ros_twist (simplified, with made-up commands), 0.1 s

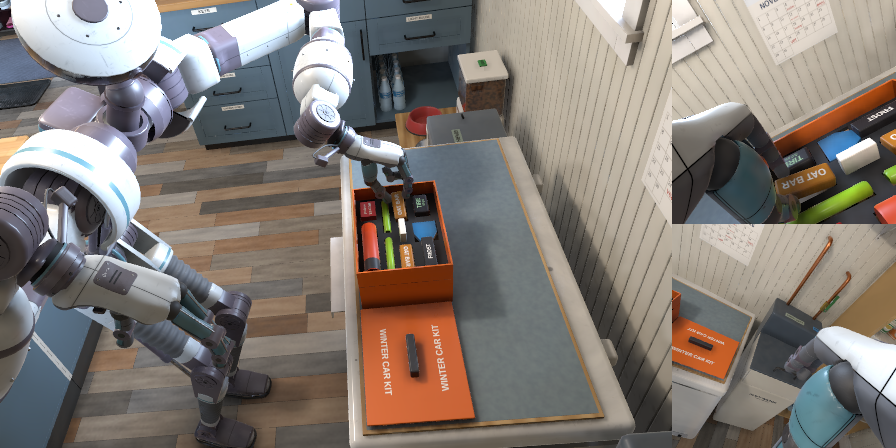R 426 -503 417, 0 -1 -100, 100 0 0, 119, tips 21 -14 152, 30 130 154, 6 130 155. L 639 123 133, 25 -7 -97, -95 -19 -23, 11, tips 22 -35 153, 23 -78 155, 9 -54 83. Base. Camera 801 -865 1018, -22 69 -69, 97 19 -13

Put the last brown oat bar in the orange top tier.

right_twist: {linear: {x: 0.000, y: 0.000, z: 0.000}, angular: {x: 0.00, y: 0.00, z: 0.00}}
right_gripper: {position: 0.119}
right_thumb: {thumb_x: 0.000, thumb_y: 0.000, thumb_z: 0.000}
right_index: {index_x: 0.000, index_y: 0.000, index_z: 0.000}
right_middle: {middle_x: 0.000, middle_y: 0.000, middle_z: 0.000}
left_twist: {linear: {x: 0.013, y: 0.004, z: -0.008}, angular: {x: -0.09, y: 0.33, z: 0.04}}
left_gripper: {position: 0.000}
left_thumb: {thumb_x: 0.000, thumb_y: 0.000, thumb_z: 0.000}
left_index: {index_x: 0.000, index_y: 0.000, index_z: 0.000}
left_middle: {middle_x: 0.000, middle_y: 0.000, middle_z: 0.000}
cmd_vel: {linear: {x: 0.000, y: 0.000}, angular: {z: 0.00}}
